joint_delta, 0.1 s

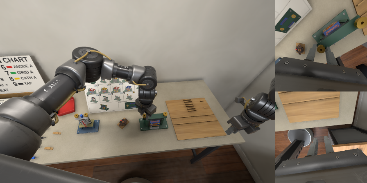R joints 99 53 -115 114 -71 -3 -55, 450 -370 191, 0 0 -100, 41 -91 0, 22. L joints 84 5 -107 87 -72 -5 139, 496 49 119, 0 0 -100, -54 -84 0, 32. Torso joints 845. Base. Camera 127 15 739, 65 14 -74, 20 -98 0

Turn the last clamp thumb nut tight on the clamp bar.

R501500500501500500500500 L485505526496477485641478 B500500500
